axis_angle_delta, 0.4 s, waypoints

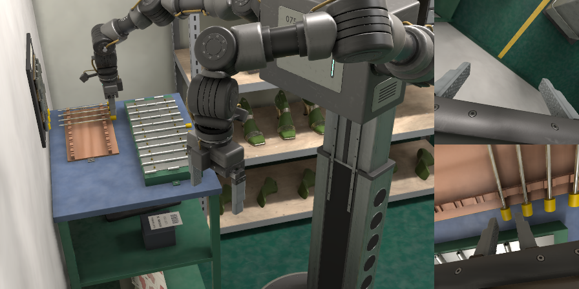R 251 -801 60, 0 0 -100, -44 -90 0, 27. L 600 185 415, 0 0 -100, 0 100 0, 110. Base. Camera 1184 882 1105, -54 -64 -54, -75 66 -2

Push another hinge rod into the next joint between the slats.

right position: 0.1 -0.1 -3.0; rotation: -0.93 0.06 -0.35 0.1
left position: 0.0 0.0 0.0
base: 0.0 0.0 0.0
